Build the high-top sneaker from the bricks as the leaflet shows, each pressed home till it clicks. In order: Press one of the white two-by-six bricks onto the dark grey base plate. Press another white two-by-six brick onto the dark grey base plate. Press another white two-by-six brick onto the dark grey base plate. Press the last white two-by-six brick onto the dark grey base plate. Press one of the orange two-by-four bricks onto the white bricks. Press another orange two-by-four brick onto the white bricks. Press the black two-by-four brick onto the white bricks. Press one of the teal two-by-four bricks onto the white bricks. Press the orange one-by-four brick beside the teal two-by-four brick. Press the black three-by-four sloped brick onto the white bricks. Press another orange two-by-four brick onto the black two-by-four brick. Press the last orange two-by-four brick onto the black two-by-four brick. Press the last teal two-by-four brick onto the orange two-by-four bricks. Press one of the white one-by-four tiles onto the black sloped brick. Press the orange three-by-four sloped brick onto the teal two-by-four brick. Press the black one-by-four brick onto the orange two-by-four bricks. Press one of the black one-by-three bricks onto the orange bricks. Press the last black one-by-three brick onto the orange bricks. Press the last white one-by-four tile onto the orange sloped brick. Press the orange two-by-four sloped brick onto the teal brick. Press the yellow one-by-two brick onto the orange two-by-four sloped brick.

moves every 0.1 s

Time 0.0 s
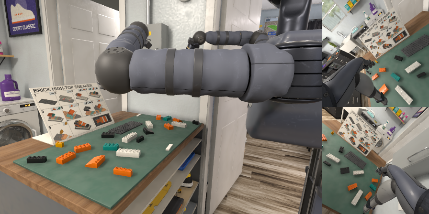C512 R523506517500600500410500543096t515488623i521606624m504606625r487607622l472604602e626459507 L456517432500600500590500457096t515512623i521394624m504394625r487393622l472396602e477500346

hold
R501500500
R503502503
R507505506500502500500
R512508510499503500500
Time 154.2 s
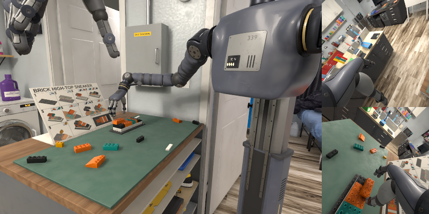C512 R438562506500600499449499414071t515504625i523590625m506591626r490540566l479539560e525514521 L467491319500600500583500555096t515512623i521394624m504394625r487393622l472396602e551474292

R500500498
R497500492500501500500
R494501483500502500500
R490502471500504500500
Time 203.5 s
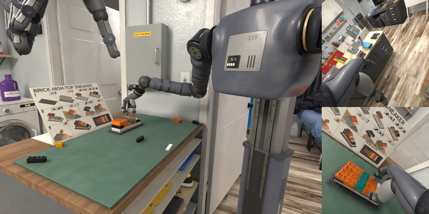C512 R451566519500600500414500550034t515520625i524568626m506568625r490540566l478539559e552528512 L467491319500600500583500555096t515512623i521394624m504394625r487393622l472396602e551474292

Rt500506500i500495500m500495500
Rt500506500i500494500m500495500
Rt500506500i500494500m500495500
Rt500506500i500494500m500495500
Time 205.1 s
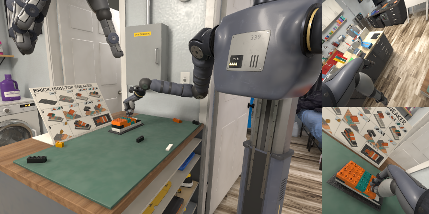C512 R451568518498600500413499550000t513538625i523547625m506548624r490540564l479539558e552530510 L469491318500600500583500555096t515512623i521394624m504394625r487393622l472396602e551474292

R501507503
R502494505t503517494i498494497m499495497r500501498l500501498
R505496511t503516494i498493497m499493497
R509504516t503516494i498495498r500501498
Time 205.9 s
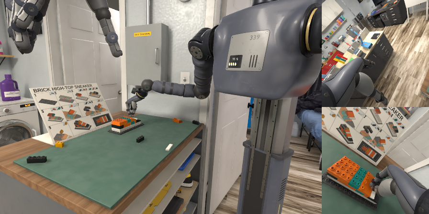C512 R453570524497600501414497550000t514541624i523544623m507549624r490541561l479540555e555529510 L468491318500600500583500555096t515512623i521394624m504394625r487393622l472396602e551474292

R502528499t503518493i498497499m498493497r499500497l500501498
Rt502509497i501503501m498498499e502503498
R505525499t502503498i502506502m498501500l500501498
R504522499i503507502r500501498
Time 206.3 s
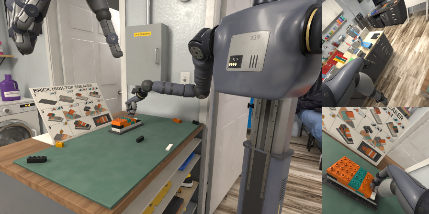C512 R452571524497600500414497550000t512540624i522544622m506550625r490541558l478541553e555529510 L468491318500600500583500555096t515512623i521394624m504394625r487393622l472396602e551474292

R504511499t502501499i503508503m500503501r500500501l501499500
R504499498t502498500i503512503m500506501r500499504l500500502
R502492498t501487501i503519503m500516501r500499504l501498505
R500487499t501478501i502529502m500522501l500499504
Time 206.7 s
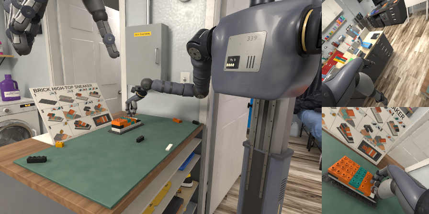C512 R453569524500600499414500550011t514533624i525559625m506560626r490540562l478540556e555528511 L467491319500600500583500555096t515512623i521394624m504394625r487393622l472396602e551474292

R500485499t500475500i501525500m500523500r500500502l500500503
R501486499t500483500i499518500m500516500r500500502l500500502
Ri499508500r500500502
R500498501t501498500i499502500r500500502
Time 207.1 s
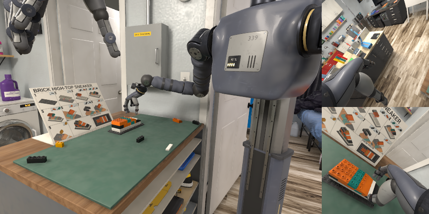C512 R453564523500600500414500550052t514513624i525581626m506580626r490540564l478540559e555527513 L467491318500600500583500555096t515512623i521394624m504394625r487393622l472396602e551474292

Ri499500500r500500502l501500501
Rt501501500i499499500m501500500r500500502
hold
Rt500498501i498503501m500495498
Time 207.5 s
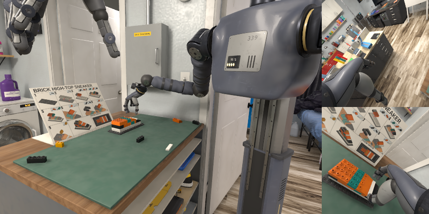C512 R453564524500600500414500550051t515513624i524580626m507580626r490540566l479540559e555527513 L467491319500600500583500555096t515512623i521394624m504394625r487393622l472396602e551474292

Rt500490501i496512501m499479487
Rt500481500i494520499m499467468
Rt500478498i494521497m500470460
Ri495514497m501484467
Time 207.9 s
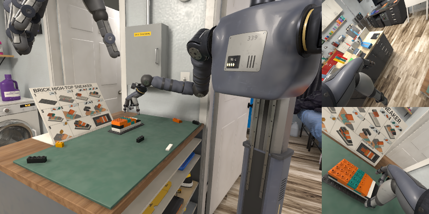C512 R453564524500600500414500550065t515493624i517602625m505545590r490540566l479540559e555527513 L467491319500600500583500555096t515512623i521394624m504394625r487393622l472396602e551474292

Rt500491498m501495482
Rm500498492
Rm500500495
Rm500501496
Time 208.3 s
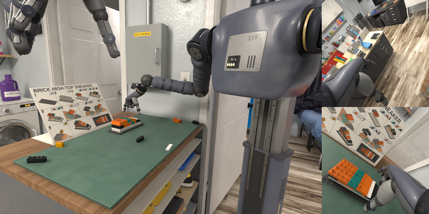C512 R453564524500600500414500550071t515488623i515606624m506543576r490540566l479540559e555527513 L467491319500600500583500555096t515512623i521394624m504394625r487393622l472396602e551474292

hold
hold
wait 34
R495500492500499500500t500512502i499489502
R488500482500497500500t500516502
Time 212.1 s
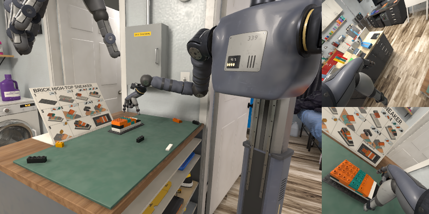C512 R452564521500600500413500549064t515493624i515600625m506544575r490540566l479540559e554527513 L467491319500600500583500555096t515512623i521394624m504394625r487393622l472396602e551474292

R480500469500495500500t500514501i500491501
R474501458500493500500t500504500i500495500e473503500
R470501452500492500500t500502500i500496500e467503499
R468501449500492500500t500504500e462505496
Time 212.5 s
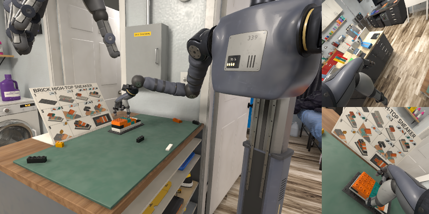C512 R440565503500600500408500540050t515502625i515592625m506544575r490540566l479540559e542529512 L467491319500600500583500555096t515512623i521394624m504394625r487393622l472396602e551474292

R467502448500492501500t501512500i501490501m500500498r500500498l500500498e459505493
R468502448500492500500t500503500i500496500m500500499r500500499l500499500
R468502448499491500500t500497500i500500499r500500501
R467503448499491501500m500500501r500500501
